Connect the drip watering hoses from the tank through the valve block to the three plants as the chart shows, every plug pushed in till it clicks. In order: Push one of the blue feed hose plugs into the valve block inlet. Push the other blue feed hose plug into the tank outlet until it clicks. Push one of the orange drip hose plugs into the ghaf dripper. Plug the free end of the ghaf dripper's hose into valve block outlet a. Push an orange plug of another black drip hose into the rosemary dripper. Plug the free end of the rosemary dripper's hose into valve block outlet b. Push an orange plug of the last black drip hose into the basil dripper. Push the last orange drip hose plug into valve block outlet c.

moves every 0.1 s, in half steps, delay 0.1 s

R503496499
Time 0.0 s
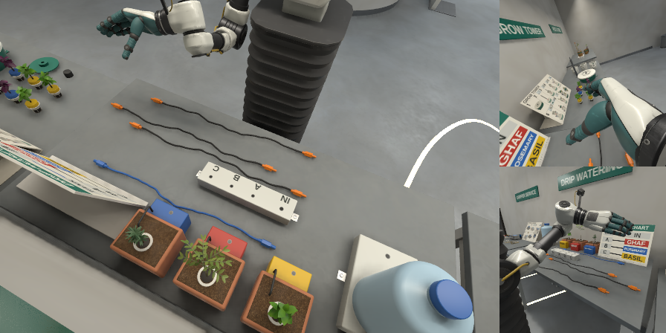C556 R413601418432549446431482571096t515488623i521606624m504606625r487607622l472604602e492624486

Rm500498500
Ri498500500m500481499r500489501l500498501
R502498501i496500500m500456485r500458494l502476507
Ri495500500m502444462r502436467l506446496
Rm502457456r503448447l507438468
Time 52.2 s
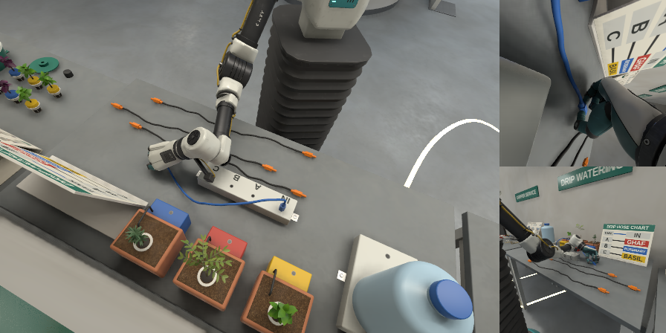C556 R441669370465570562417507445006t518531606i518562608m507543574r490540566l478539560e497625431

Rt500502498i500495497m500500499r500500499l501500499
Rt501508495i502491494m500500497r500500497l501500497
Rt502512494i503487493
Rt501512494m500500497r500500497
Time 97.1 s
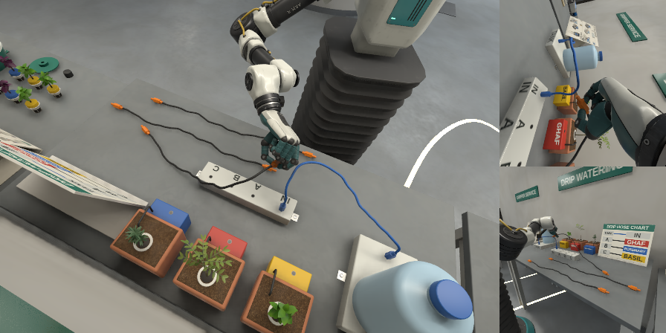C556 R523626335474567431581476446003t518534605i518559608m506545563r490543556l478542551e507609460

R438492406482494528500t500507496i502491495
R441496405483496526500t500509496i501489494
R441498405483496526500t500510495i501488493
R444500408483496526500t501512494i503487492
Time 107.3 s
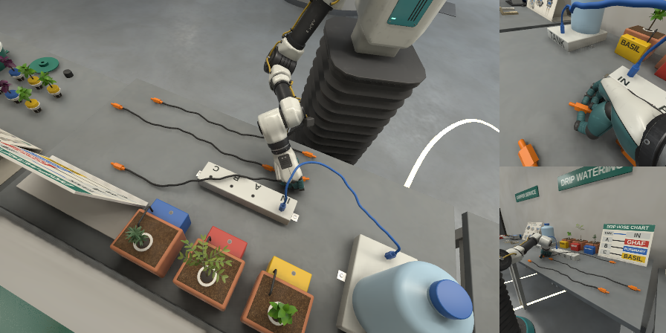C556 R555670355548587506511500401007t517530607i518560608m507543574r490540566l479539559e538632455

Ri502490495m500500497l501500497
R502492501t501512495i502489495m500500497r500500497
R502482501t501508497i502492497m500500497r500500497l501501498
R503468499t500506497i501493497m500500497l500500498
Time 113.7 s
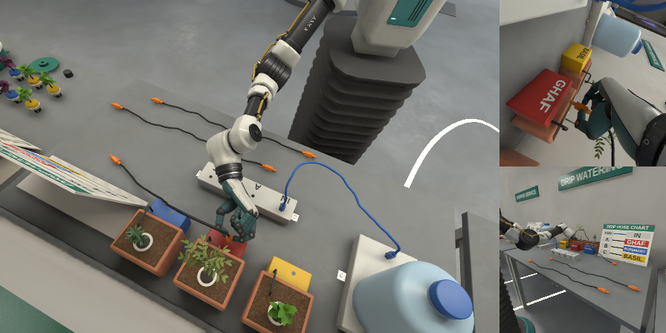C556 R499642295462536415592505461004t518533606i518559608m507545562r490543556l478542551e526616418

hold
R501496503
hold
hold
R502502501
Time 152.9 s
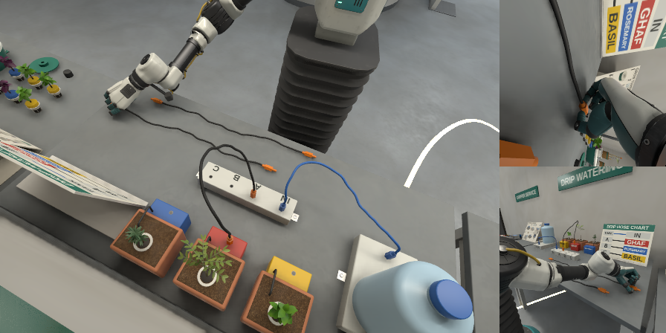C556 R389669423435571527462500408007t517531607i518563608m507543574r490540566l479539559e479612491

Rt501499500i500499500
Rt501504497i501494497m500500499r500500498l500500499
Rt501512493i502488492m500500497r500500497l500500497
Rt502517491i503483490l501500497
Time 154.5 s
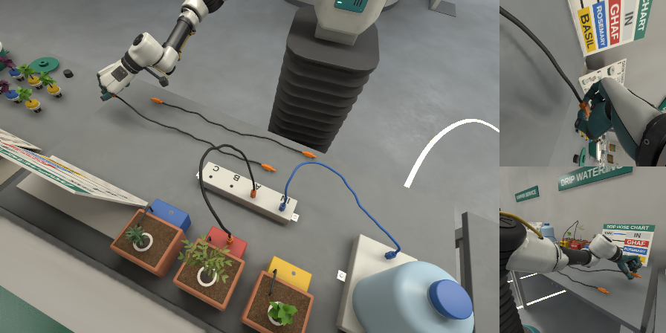C556 R390653422442578523455492411003t518533606i518559608m507544563r490541557l478541551e470597498

R503496499
hold
hold
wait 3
R517492480491504495500
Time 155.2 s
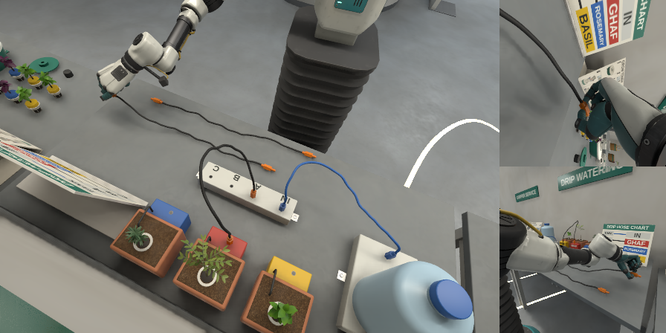C556 R390653422442578523454492411003t518533606i518559608m507545563r490543556l478542551e470597498

R533486458482510492500
R549480436473518487500
R560480421465522484500
R565478412461522483500
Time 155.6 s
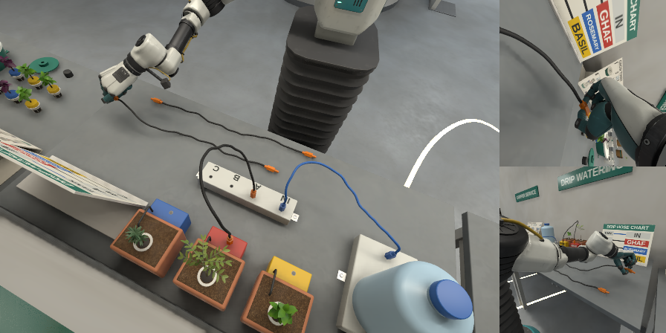C556 R396651414448584517447485416003t518533606i518559608m507545563r490543556l478542551e472601496

R566478410459522482500
R567478411460524480500
R567478413460524480500
R567478413459524482500
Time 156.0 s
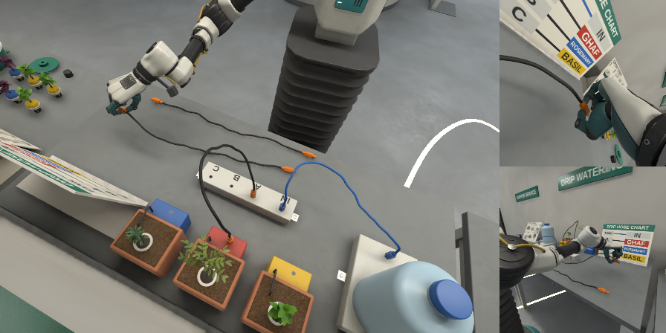C556 R410648394462593499431471433003t518533606i518559608m507545563r490543556l478542551e480613484

R567480413459524482500
R567482413460522480500
R566480414463518479500
R566480414463516479500
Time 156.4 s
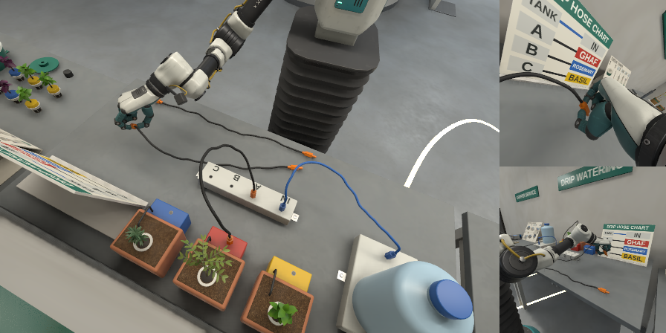C556 R425644375474594477417466456003t518533606i518559608m507545563r490543556l478542551e492623469

R566482414463516479500
R567482413461514477500
R568482415461514477500
R568482415461514477500
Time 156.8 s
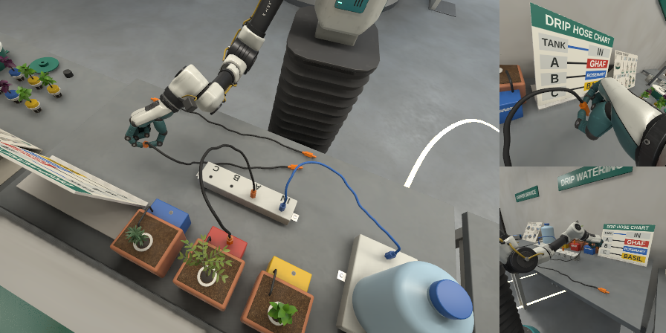C556 R439641356485588454408471475004t518533606i518559608m507545563r490543556l478542551e504627454

R568484415461514477500
R566484416459516476500
R562492420461516477500
R547504433468512483500
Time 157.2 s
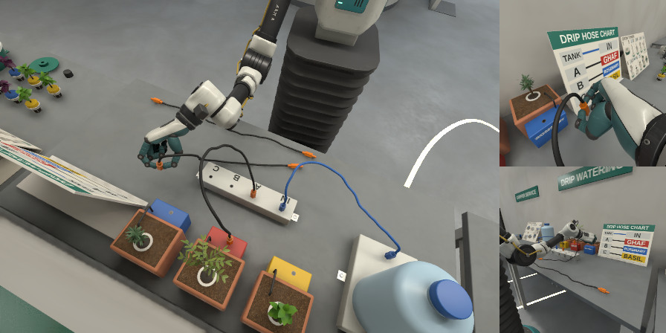C556 R453637337493574433402483492003t517533606i518559608m507545563r490543556l478542551e516627441

R531518451478508489500i502491495
R516526472486506491500
R507526485491504495500t500506497i501492496
R504516495i501492496
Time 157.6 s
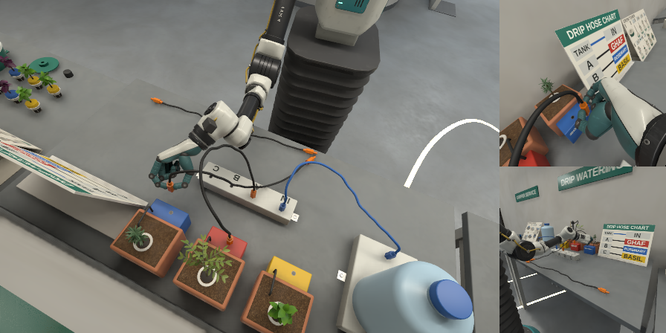C556 R461641325494562421400493502004t517533606i519559608m507545563r490543556l478542551e522625434

R503502499498500499500
hold
hold
hold
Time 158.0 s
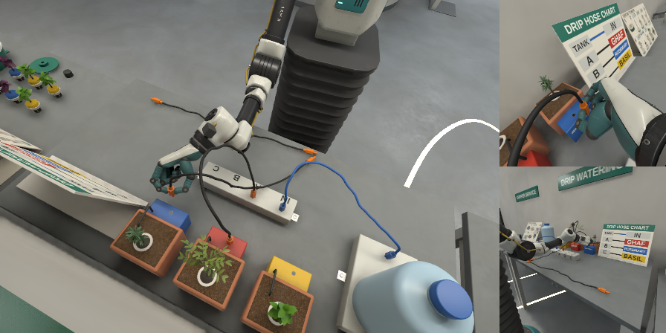C556 R461643324495560420400494503004t517533606i518559608m507545563r490543556l478542551e522625434

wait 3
R502496488501500498500
R501496473
R501496460503500497500
R501498458506500496500
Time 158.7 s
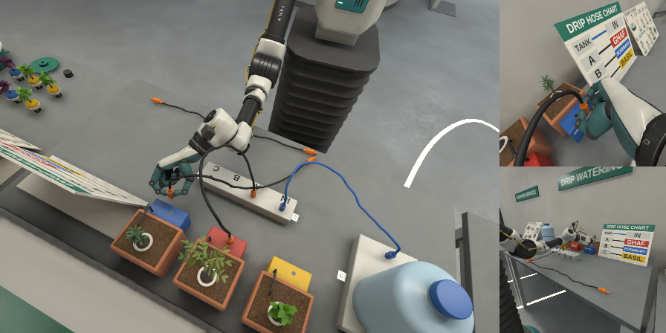C556 R461643321495560420400495502004t517533606i518559608m507545563r490543556l478542551e522623431

R501500466503500497500t501507496i502491495
R502504480t501506497i502492496
R503502492
hold
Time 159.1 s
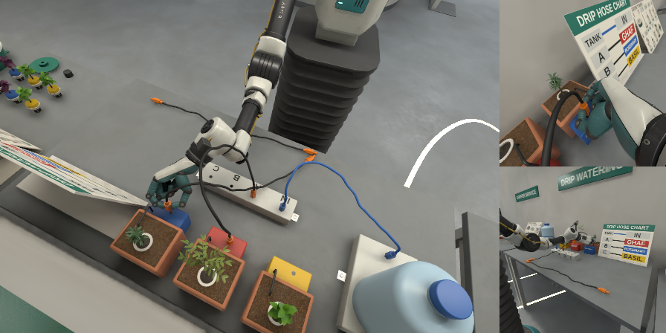C556 R460644314496562422400497502004t517533606i518559608m507545563r490543556l478542551e521617423

hold
hold
hold
hold
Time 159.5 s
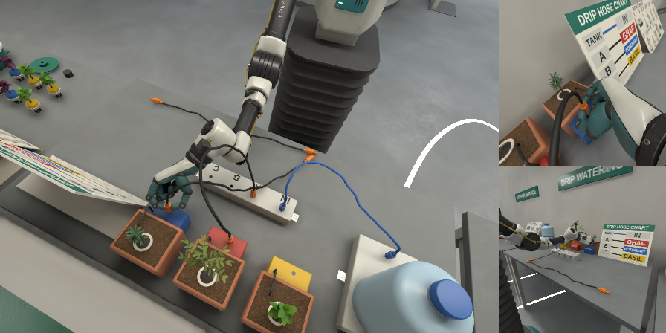C556 R461644313496562422400497502004t517533606i519559608m507545563r490543556l478542551e521617423

hold
hold
hold
hold
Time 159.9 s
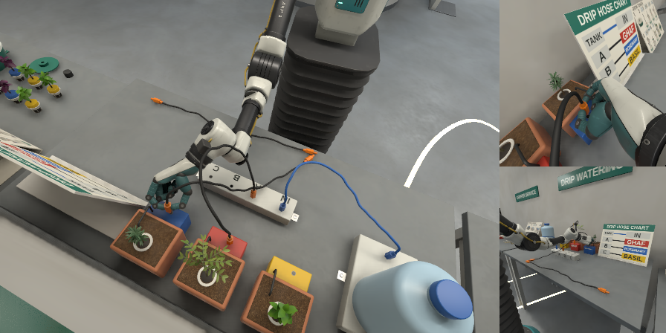C556 R461644313496562422400497502004t517533606i519559608m507545563r490543556l478542551e521617423

R502500501506500496500
R502504501511500493500
R502506501t501507497i501491495
R504508501t501506497i501492495
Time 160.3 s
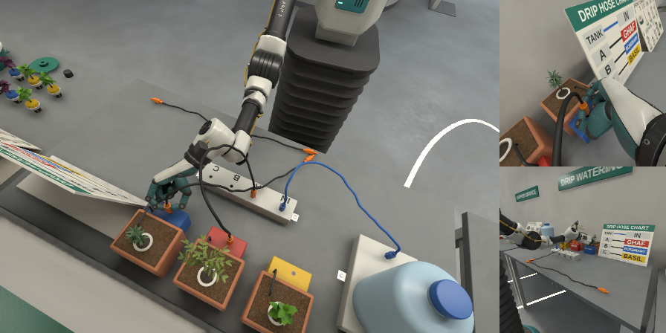C556 R460645313498565424400500502004t517533606i519559608m507545563r490543556l478542551e521615422

R503508503
R504506501501500503500
R504508501501500504500
R504510501501500504500t501507497
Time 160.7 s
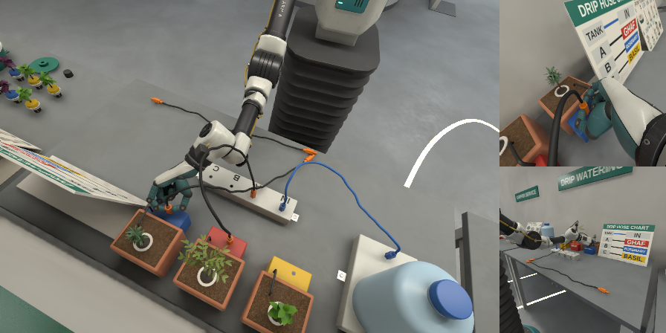C556 R461647313498566425400499502004t518533606i519559607m507545563r490543556l478542551e521615421

Rt500509496i501490495
Rt500511495i501488494
Rt500513494i502487493
Rt501515492i503485491
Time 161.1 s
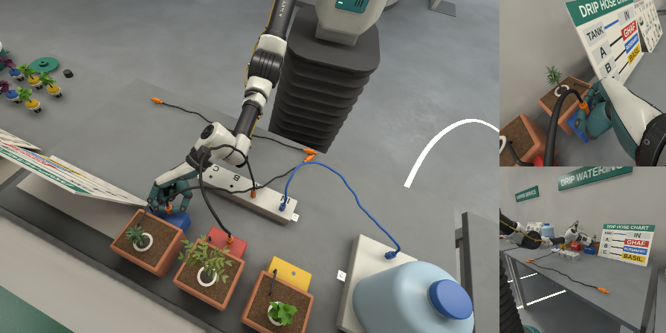C556 R460648313496566425400497502003t518533606i518559607m507545563r490543556l478542551e521615421

Rt501516492i503484490
hold
hold
hold
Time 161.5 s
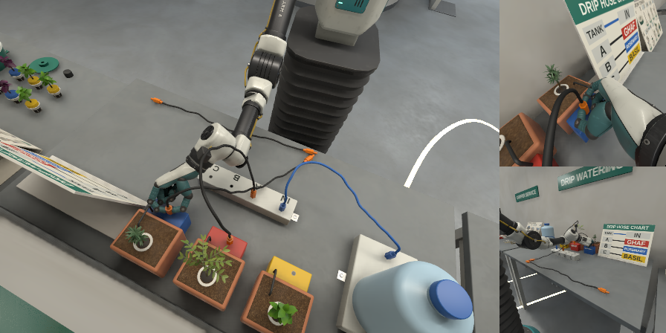C556 R461649313497566425400497502003t518534606i520559607m507545563r490543556l478542551e521615421

hold
R503504503499500502500t502523486i504478483
R503508505501500504500t503525484i505476481
R504514506502500507500t503527482i505474479
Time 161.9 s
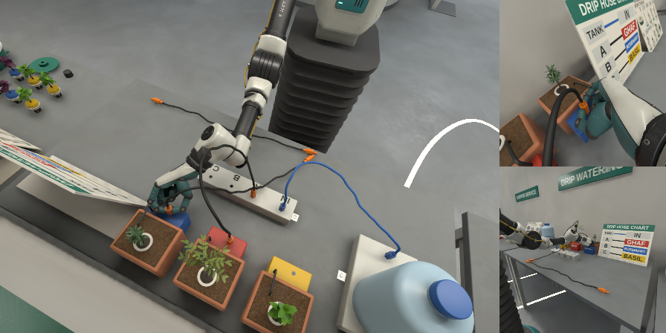C556 R460649313496566425400496502003t518534605i519559607m507545563r490543556l478542551e521615421

R504520506502500507500t503527483
R506524506503500505500
R506526506503500505500
R506528506
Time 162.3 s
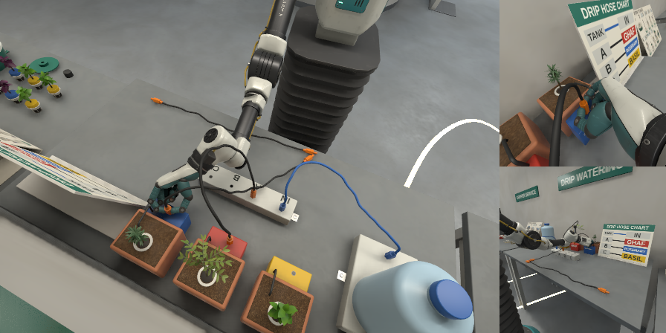C556 R460649313492565425400491502001t521536605i519560607m507545563r490543556l478542551e521615421

R504528506502502501500
R504530508
hold
R504528508503500499500
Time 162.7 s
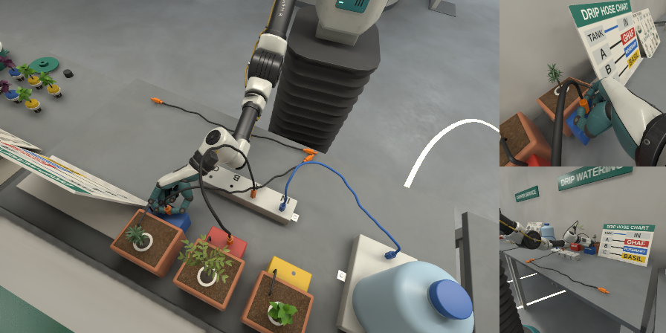C556 R460650313491565424401489502001t522537604i519561607m507545563r490543556l478542551e520615421

hold
hold
R506528508503502503500
R508528509504502508500
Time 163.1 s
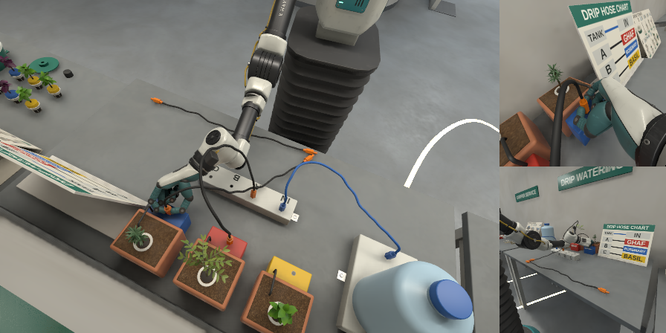C556 R460650313491564424401488502001t522537604i519561607m507545563r490543556l478542551e520615421

R510526509504500508500
R509526511504500506500
hold
hold
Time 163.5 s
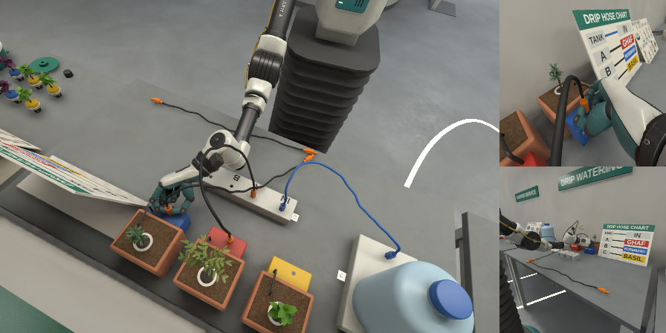C556 R461650313486564425402481502000t523538604i518561607m507545563r490543556l478542551e521616422

hold
R506524508502500501500
R508524509503500503500
R508526509503502503500
R508528509
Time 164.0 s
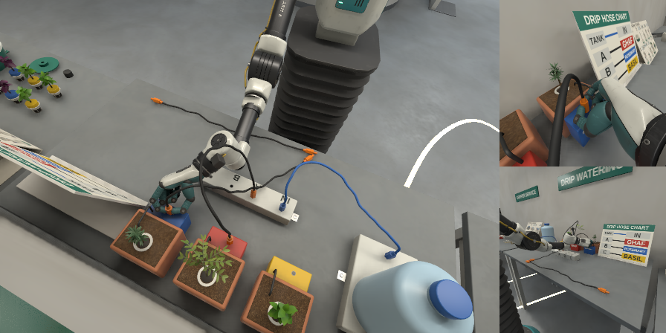C556 R461650313485564425402479502000t523539604i518562607m507545563r490543556l478542551e521616422

R506524506502500501500
hold
hold
R503510509502502482500t499517488i505476486
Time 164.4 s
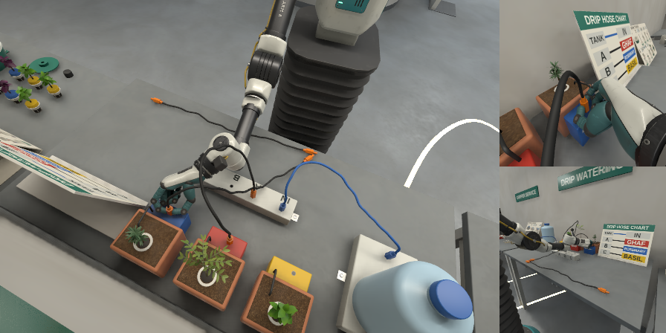C556 R461651313484564425403478502000t523539604i518562608m507545563r490543556l478542551e521616422

R501502509501500466500t499506497i501491497
R502498507501500473500t500499500i500501500
R504498508t501498500i500503500
R504494512t501497500i500505500
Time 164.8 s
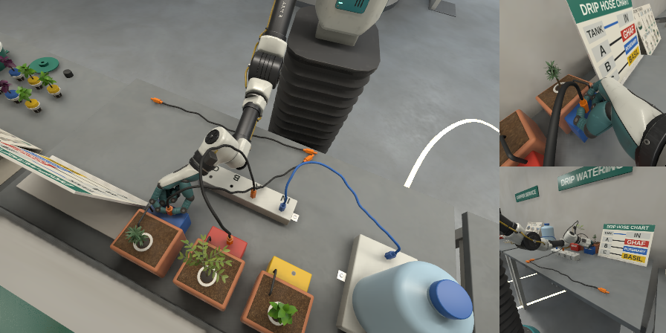C556 R461651314494566425400493502002t522536605i518562608m507545563r490543556l478542551e521616422

R505486516t497490501i499507499m500499505r500500503l501498502
R504476525t495489501i499506499m500499506r500499504l500499503
R504470533t495492501i499502500m500500506r500498507l501498506
R501462540t497497500m500500506r500499504
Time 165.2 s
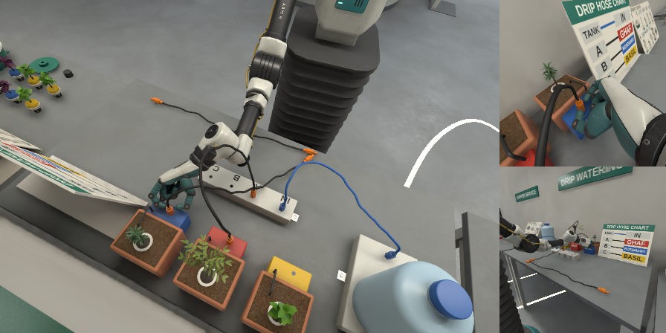C556 R462649317494566425400494502013t520528606i517569607m507544566r490542558l478540553e522619425

R504456546500498500500m500500506r500500504l500499502
R511470550501488503500r500500502l500500502
R522492554503474505500r500500502
R531506567504462506500r500500502
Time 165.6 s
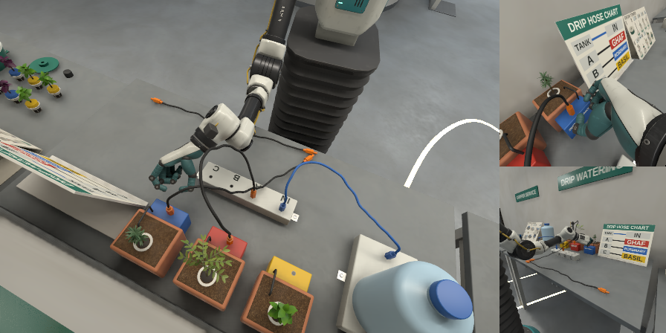C556 R462642326496566425400493499016t517525606i517569608m507544573r490541564l478539557e523625434

R537506580504454506500l501500502
R541506585506448508500r500499501
R543506586506448508500r500499501
R543506586506448508500
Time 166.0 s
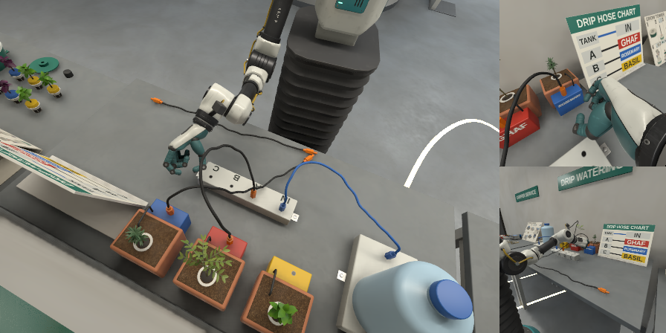C556 R470644342516569430406489468016t517525606i517569608m507544574r490541566l479539559e519633455

R542506583506446508500
R542506583506446508500
R542506583506448506500
R543508581506448506500
